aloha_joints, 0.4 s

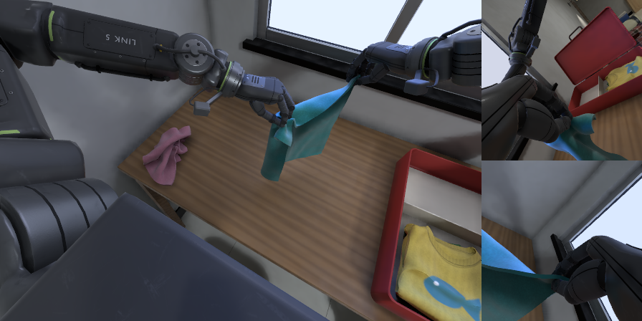R joints 127 16 -141 87 25 15 99, 600 23 322, 17 30 -94, 47 81 34, 0, tips 13 38 103, 18 48 105, 3 45 105, -11 42 102, -23 43 92. L joints 131 69 -139 128 -32 17 122, 427 126 292, 17 -42 -89, -34 82 -46, 0, tips 14 -41 101, 18 -46 105, 3 -49 105, -11 -46 101, -24 -45 92. Torso joints 718. Base. Head 30 56. Camera 115 37 616, 48 28 -83, 50 -87 0
[2.284, 1.204, -2.424, 2.242, -0.565, 0.301, 2.124, 0.00, 0.014, -0.041, 0.101, 0.018, -0.046, 0.105, 0.003, -0.049, 0.105, -0.011, -0.046, 0.101, -0.024, -0.045, 0.092, 2.216, 0.286, -2.458, 1.527, 0.432, 0.263, 1.735, 0.00, 0.013, 0.038, 0.103, 0.018, 0.048, 0.105, 0.003, 0.045, 0.105, -0.011, 0.042, 0.102, -0.023, 0.043, 0.092, 0.718, 0.000, 0.000, 0.000, 0.525, 0.977]

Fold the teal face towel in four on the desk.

[2.275, 1.058, -2.415, 2.293, -0.618, 0.181, 2.242, 0.00, 0.015, -0.053, 0.094, 0.017, -0.037, 0.100, 0.004, -0.043, 0.103, -0.011, -0.046, 0.101, -0.024, -0.045, 0.092, 2.241, 0.381, -2.479, 1.596, 0.406, 0.285, 1.697, 0.00, 0.015, 0.055, 0.094, 0.017, 0.036, 0.101, 0.004, 0.039, 0.102, -0.011, 0.042, 0.102, -0.023, 0.043, 0.092, 0.718, 0.000, 0.000, 0.000, 0.524, 0.977]
